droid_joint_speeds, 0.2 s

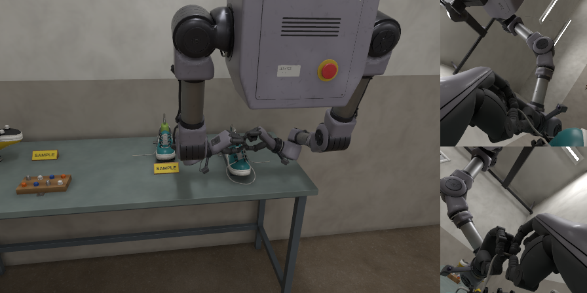R joints 13 2 59 114 -96 -112, 407 0 949, 9 96 -25, -5 25 97, 0, tips 16 37 108, 21 53 110, 5 45 63, -12 43 56, -28 40 51. L joints 12 0 61 108 -101 -127, 388 -9 941, 14 -96 -26, 34 29 -89, 0, tips 15 -39 109, 21 -49 110, 5 -44 69, -12 -41 60, -27 -38 55. Torso joints 587. Base. Camera -737 297 1496, 89 -16 -43, -17 -99 3

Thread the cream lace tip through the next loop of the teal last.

[0.00, 0.00, 0.00, 0.00, 0.00, 0.00, 0.93, 0.000, -0.024, 0.000, 0.006, 0.032, 0.000, 0.000, -0.001, 0.021, 0.000, -0.006, 0.021, 0.000, -0.001, 0.011, 0.00, 0.00, 0.00, 0.00, 0.00, 0.00, 1.00, 0.000, 0.000, 0.000, 0.000, 0.000, 0.000, 0.000, 0.000, 0.000, 0.000, 0.000, 0.000, 0.000, 0.000, 0.000, 0.000, 0.000, 0.000, 0.00]
